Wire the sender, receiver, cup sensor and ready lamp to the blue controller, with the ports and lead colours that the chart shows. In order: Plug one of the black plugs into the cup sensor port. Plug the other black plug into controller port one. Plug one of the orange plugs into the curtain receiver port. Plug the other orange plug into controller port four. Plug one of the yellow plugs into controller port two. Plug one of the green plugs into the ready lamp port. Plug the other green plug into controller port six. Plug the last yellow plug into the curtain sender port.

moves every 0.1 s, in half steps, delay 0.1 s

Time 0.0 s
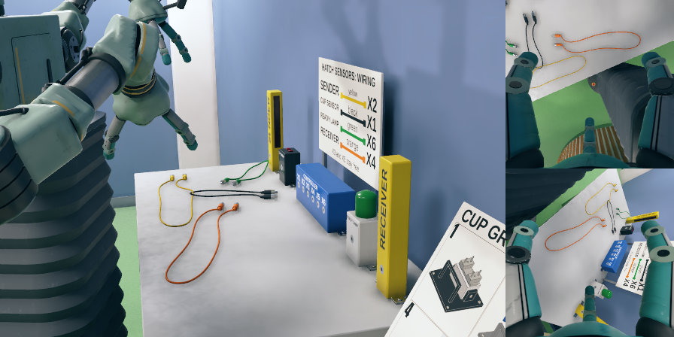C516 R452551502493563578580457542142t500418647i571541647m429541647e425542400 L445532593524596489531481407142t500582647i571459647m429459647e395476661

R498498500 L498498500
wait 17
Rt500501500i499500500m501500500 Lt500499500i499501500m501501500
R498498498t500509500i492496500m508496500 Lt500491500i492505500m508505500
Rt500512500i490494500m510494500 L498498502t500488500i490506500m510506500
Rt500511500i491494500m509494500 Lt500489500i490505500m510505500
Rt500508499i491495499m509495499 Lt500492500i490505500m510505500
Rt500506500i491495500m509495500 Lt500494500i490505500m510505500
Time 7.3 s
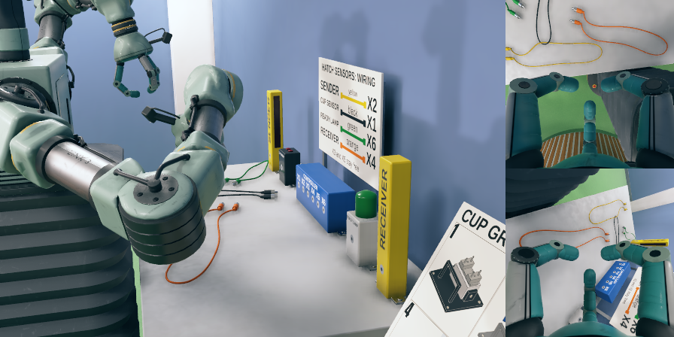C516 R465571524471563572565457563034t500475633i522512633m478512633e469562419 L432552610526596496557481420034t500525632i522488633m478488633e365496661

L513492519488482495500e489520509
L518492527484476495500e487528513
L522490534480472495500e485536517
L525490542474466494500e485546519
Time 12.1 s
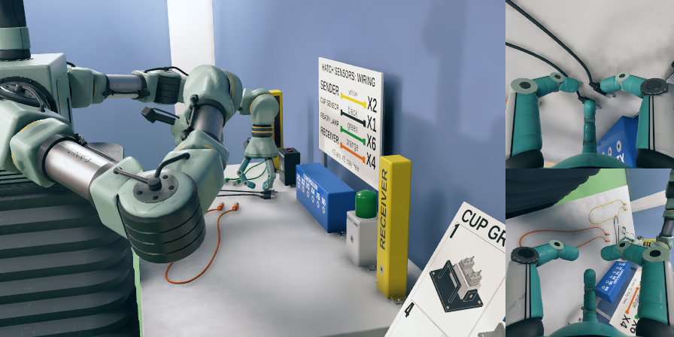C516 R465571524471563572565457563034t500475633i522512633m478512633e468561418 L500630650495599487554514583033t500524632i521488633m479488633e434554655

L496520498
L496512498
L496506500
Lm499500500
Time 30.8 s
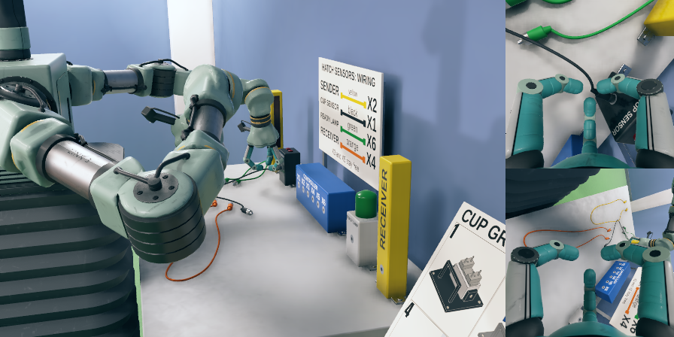C516 R465571524471563572565457563034t500475633i522512633m478512633e468561418 L505620675509597523529476593022t500519633i516491633m484491633e430549658

hold
hold
hold
hold
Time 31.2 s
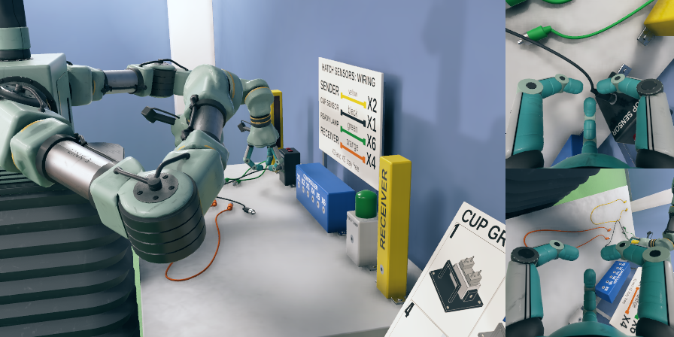C516 R465571524471563572565457563034t500475633i522512633m478512633e468561418 L505620675509597523529476593022t500519633i516491633m484491633e430549658

hold
hold
hold
hold
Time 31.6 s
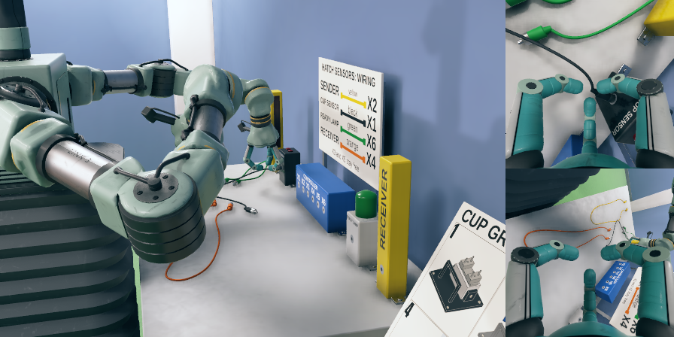C516 R465571524471563572565457563034t500475633i522512633m478512633e468561418 L505620675509597523529476593022t500519633i516491633m484491633e430549658

hold
hold
hold
hold
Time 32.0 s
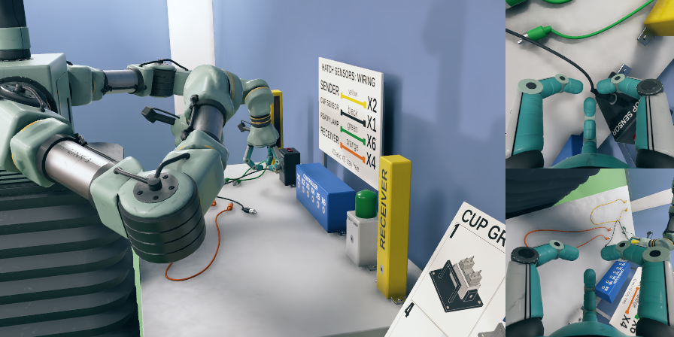C516 R465571524471563572565457563034t500475633i522512633m478512633e468561418 L505620675509597523529476593022t500519633i516491633m484491633e430549658

hold
hold
hold
hold
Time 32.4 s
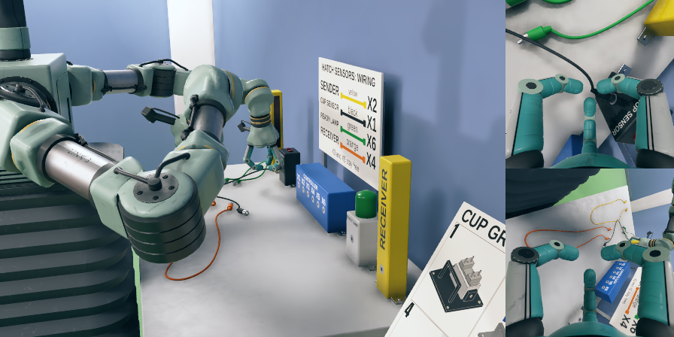C516 R465571524471563572565457563034t500475633i522512633m478512633e468561418 L505620675509597523529476593022t500519633i516491633m484491633e430549658

hold
hold
hold
hold
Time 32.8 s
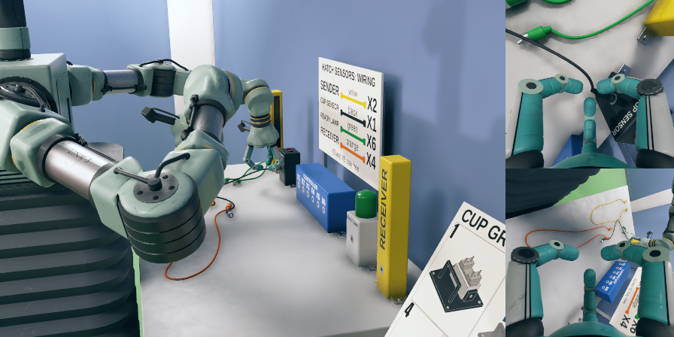C516 R465571524471563572565457563034t500475633i522512633m478512633e468561418 L505620675509597523529476593022t500519633i516491633m484491633e430549658

hold
hold
hold
hold
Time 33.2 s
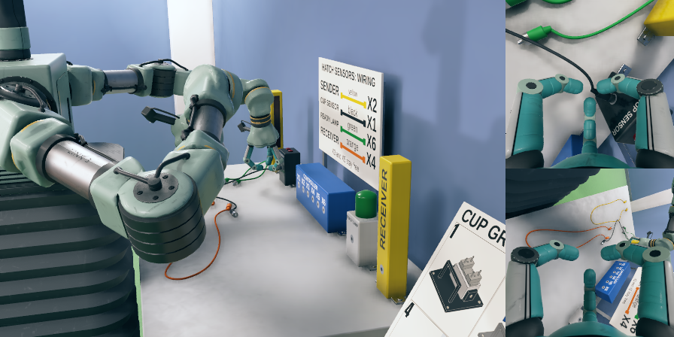C516 R465571524471563572565457563034t500475633i522512633m478512633e468561418 L505620675509597523529476593022t500519633i516491633m484491633e430549658

hold
hold
hold
hold
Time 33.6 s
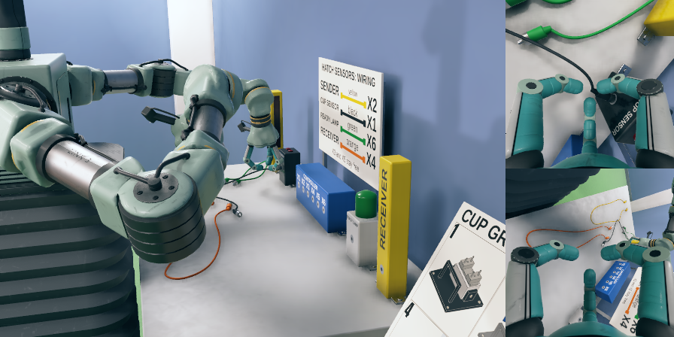C516 R465571524471563572565457563034t500475633i522512633m478512633e468561418 L505620675509597523529476593022t500519633i516491633m484491633e430549658

hold
hold
hold
hold
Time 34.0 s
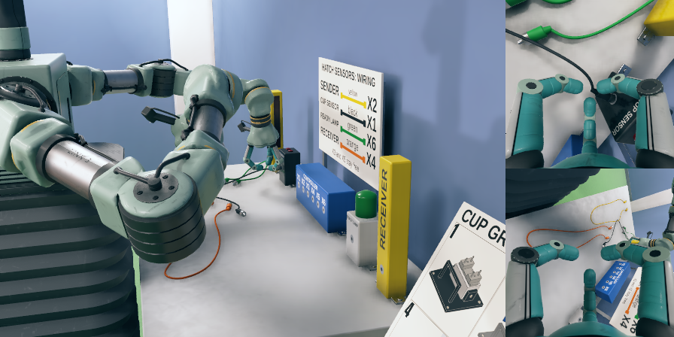C516 R465571524471563572565457563034t500475633i522512633m478512633e468561418 L505620675509597523529476593022t500519633i516491633m484491633e430549658

hold
hold
hold
hold
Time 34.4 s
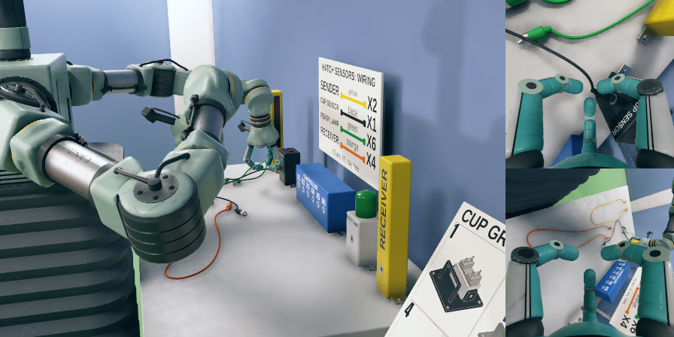C516 R465571524471563572565457563034t500475633i522512633m478512633e468561418 L505620675509597523529476593022t500519633i516491633m484491633e430549658

hold
hold
hold
hold
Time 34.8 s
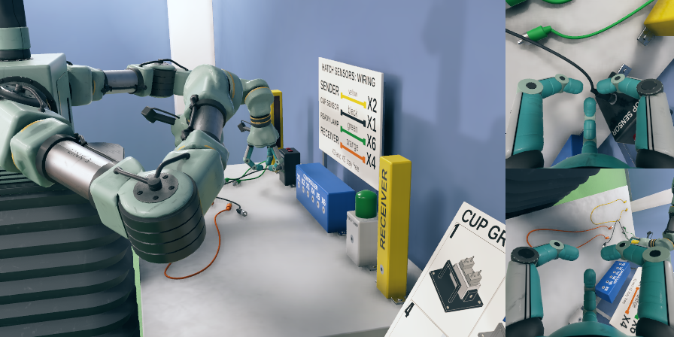C516 R465571524471563572565457563034t500475633i522512633m478512633e468561418 L505620675509597523529476593022t500519633i516491633m484491633e430549658

hold
hold
hold
hold
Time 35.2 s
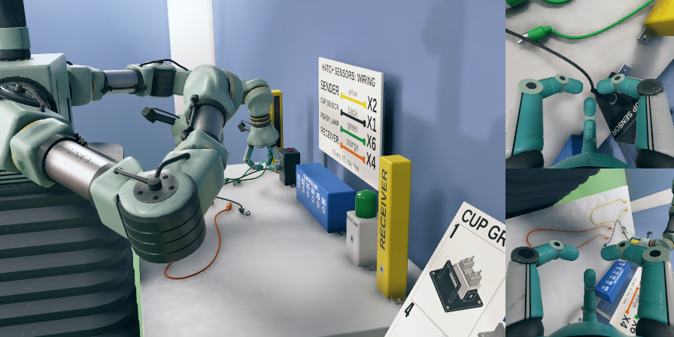C516 R465571524471563572565457563034t500475633i522512633m478512633e468561418 L505620675509597523529476593022t500519633i516491633m484491633e430549658

hold
hold
hold
hold
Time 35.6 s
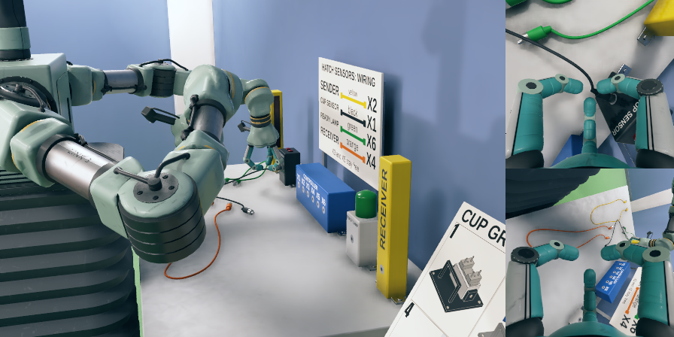C516 R465571524471563572565457563034t500475633i522512633m478512633e468561418 L505620675509597523529476593022t500519633i516491633m484491633e430549658

hold
hold
hold
hold
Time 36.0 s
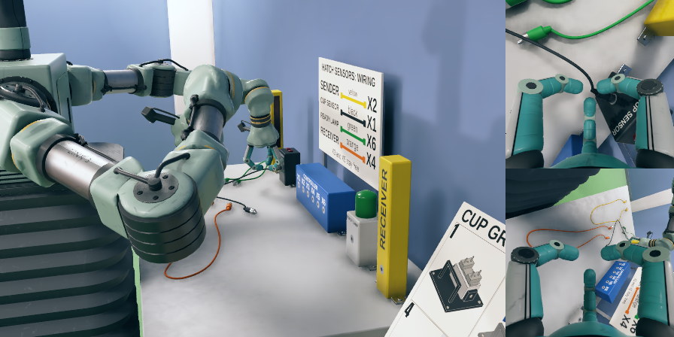C516 R465571524471563572565457563034t500475633i522512633m478512633e468561418 L505620675509597523529476593022t500519633i516491633m484491633e430549658

hold
hold
hold
hold
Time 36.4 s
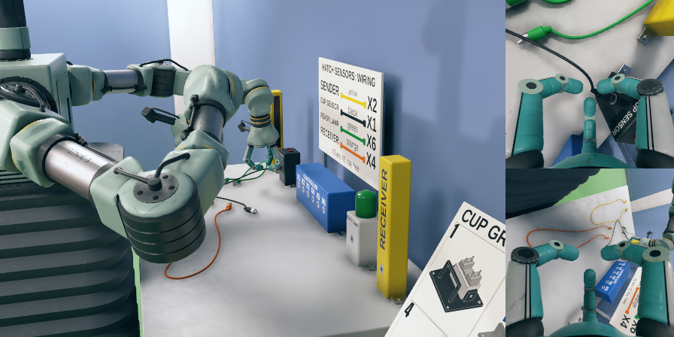C516 R465571524471563572565457563034t500475633i522512633m478512633e468561418 L505620675509597523529476593022t500519633i516491633m484491633e430549658

hold
hold
hold
hold
